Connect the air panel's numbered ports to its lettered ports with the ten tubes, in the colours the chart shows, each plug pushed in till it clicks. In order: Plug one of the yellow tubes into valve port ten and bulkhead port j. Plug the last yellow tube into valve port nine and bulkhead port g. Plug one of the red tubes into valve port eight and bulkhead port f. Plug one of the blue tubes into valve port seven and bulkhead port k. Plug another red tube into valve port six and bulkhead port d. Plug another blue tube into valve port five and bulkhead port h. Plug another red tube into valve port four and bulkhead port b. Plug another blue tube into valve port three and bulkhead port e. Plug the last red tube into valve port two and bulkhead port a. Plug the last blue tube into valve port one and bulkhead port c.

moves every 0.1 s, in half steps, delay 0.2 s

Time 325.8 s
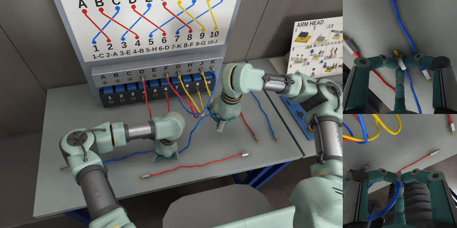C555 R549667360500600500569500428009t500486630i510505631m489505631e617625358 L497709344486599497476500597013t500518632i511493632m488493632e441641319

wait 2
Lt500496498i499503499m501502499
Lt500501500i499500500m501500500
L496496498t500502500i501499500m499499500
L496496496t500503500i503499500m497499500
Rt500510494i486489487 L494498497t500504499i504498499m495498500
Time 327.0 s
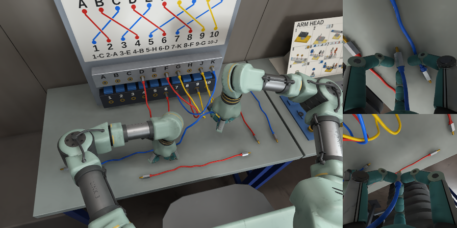C555 R549667360500600500569500428009t500486631i510505631m489505631e617625358 L495708344486599497476500597031t500526632i519488632m481489632e440640318

R508460497 L460402478515524464500m499499500
R510454499 L459388474521534450500
R508458499 L461382474529540441500
R506466499t500509494i487489487m513491489 L465388475530540441500
R504480500 L474408480527534451500
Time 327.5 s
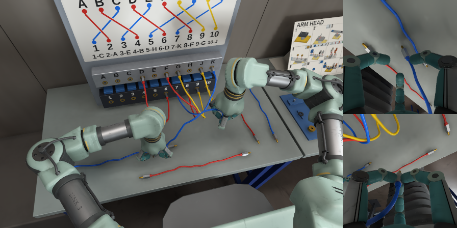C555 R551660360500600500569500427009t500486631i510505631m489505631e619618357 L488690341511599507491494599041t500529633i525486633m475486633e419636298

R504490500 L483434486521524464500
L493462493512514479500
hold
hold
Rt500510493i487489486
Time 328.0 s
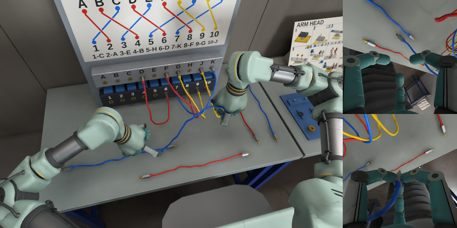C555 R551657360500600500569500428009t500485631i510504631m489505631e619616357 L484674338541589518507477597041t500529633i525486633m475486633e409639282

hold
hold
hold
hold
L504498498
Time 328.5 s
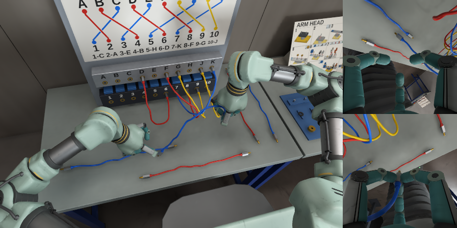C555 R551657360500600500569500428009t500485631i510504631m489504631e619616357 L484673338542589518507477597041t500529633i525486633m475486633e409639282

hold
hold
L502498498
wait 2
L506512501499498506500
L511530505497496514500
L517558510495492527500
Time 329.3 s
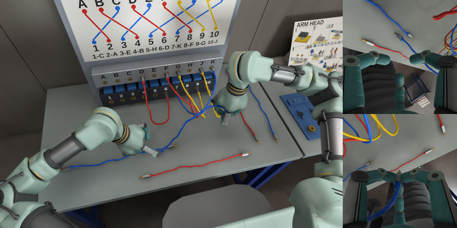C555 R551657360500600500569500427009t500485631i510504631m489504631e619616357 L485673338542589518507477597041t500529633i525486633m475486633e409639282

L521580514491488535500
L528596517492484543500
L532602521492484545500e573526595
Rt500511493m513491489 L534594523494486541500
L536578523495488531500
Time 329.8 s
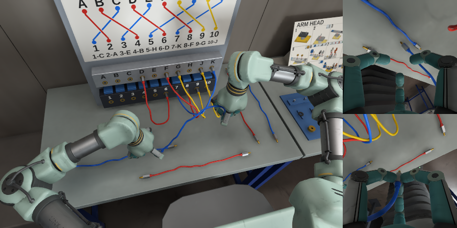C555 R551657360500600500569500427009t500485631i510504631m489504631e619616357 L487687340523596515505483598041t500529633i525486633m475486633e416641293

L536556521498492520500
L534538519
L528522515
L519512510
L511504505
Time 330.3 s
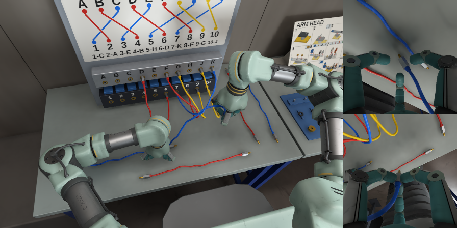C555 R551657360500600500569500428009t500485631i510504631m489504631e619616357 L494704346500599513500487599041t500529633i525486633m475486633e430646309

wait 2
L502498498
hold
Lt500495500i496502500m504502500
Lt500487500i489506500m510506500
Lm510506500
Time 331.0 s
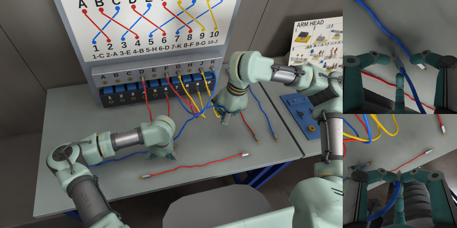C555 R551657360500600500569500427009t500485631i510504631m489504631e619616357 L497706347500599513500487599041t500529633i525486633m475486633e433648311

Lt500490500i489506500m511506500
Lt500492500i495503500m509505500
Rt500512492i488489487m512490489 Li495503500m505503500
Lt500501498i496503497m503502497
Lt500497494i489507491m509506491
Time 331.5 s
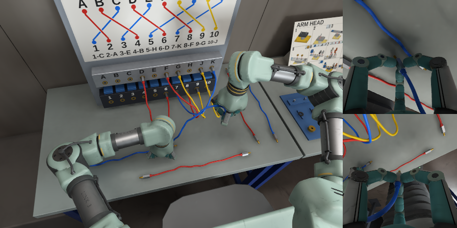C555 R551657360500600500569500427009t500485631i510504631m489504631e619616357 L497706347500599513500487599013t500514634i513492634m487493634e433648311

L500496498t500492491i484510486m516509486
L500488498t500490492
R498496498502500502500 L500476498t500489492i486508488
R484490502510498503500 L494460501504498502500i485508488m515508489
R465484507519494506500e471508509 L486448503510494501500m515508488
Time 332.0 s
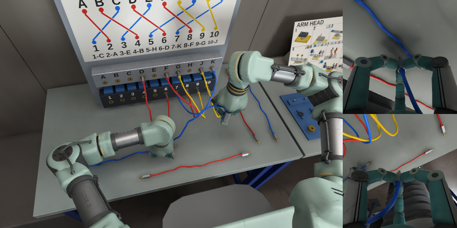C555 R551657360500600500569500427009t500485631i510503631m489504631e619616357 L497706347500599513500487599009t500514631i510495631m489495631e433647311

R435474516535490509500e445506513 L465444513526486503500
R410468523549486513500 L442448524543478504500
R388462529562484514500 L415458536561470508500
R378458532568482514500 L398464544575466509500e441534429
R378456532567482510500 L392472549579470510500
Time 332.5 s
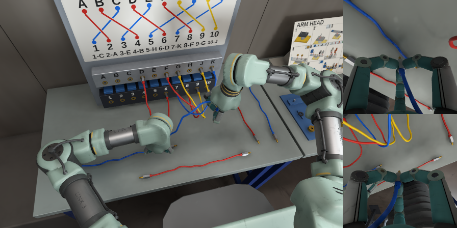C555 R542653364494598518572516433009t500485631i510503631m489504631e611616358 L492696350497597526494474596009t500514631i510495631m489495631e428641308

R387460533567480506500i487491489 L398476550580478512500
R407466539563482504500e420528502 L417482554571488511500
R428472547557482503500e438542500 L439492556567496510500
R447476555552484501500e458564502 L456500563561502508500
R460480560550484499500 L468508565559506508500
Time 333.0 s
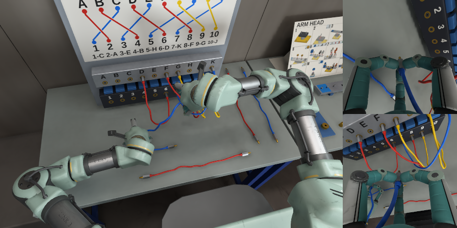C555 R514644374481575564578551463009t500485631i510503631m489504631e587619359 L467689364480564575481423561009t500514631i510495631m489495631e416653289

R470482567550486499500 L479510572559510506500
R483484572550486499500 L491516575557512505500
R511486575546488500500e532584499 L511520577551514503500i485509487
R543488574540488498500e570562501 L536518577545514504500
R580492563528492499500e607540502 L565514568530512503500
